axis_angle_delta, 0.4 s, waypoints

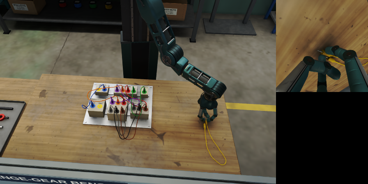R 365 327 853, 31 2 -95, 95 5 31, 20, tips 0 29 107, 15 9 152, -8 4 147. Base. Camera 988 -69 1866, -63 3 -77, 5 100 0

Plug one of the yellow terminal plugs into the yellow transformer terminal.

position: 0.0 0.0 0.0; rotation: -0.61 0.72 -0.34 0.1; gripper: 0.4; thumb: 0.0 0.0 0.1; index: -2.2 -1.3 -1.5; middle: 1.6 -0.9 -1.1
